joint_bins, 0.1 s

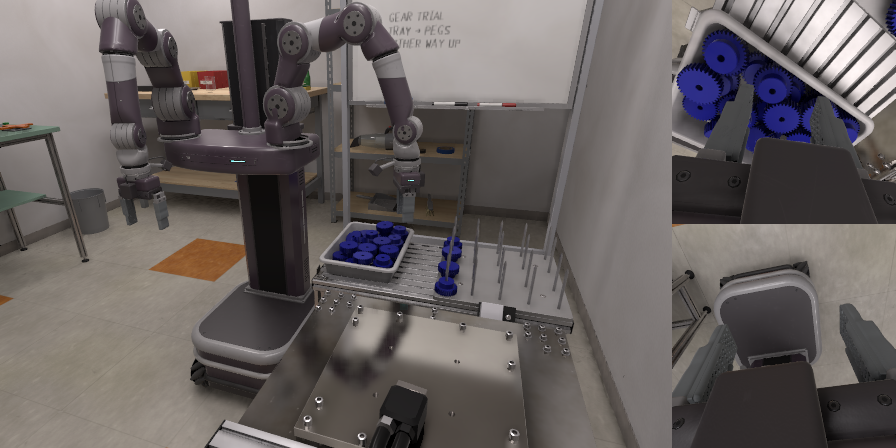R joints -17 21 34 116 0 10 17, 333 -106 131, 0 0 -100, 0 -100 0, 94. L joints 88 18 47 95 -1 20 27, 71 527 125, -1 1 -100, 91 41 0, 53. Torso joints 575. Base. Camera 1087 691 524, -87 -31 -39, -33 94 -2

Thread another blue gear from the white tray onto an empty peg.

128 128 128 128 128 128 128 255 120 119 133 140 132 120 137 157 128 128 128 128
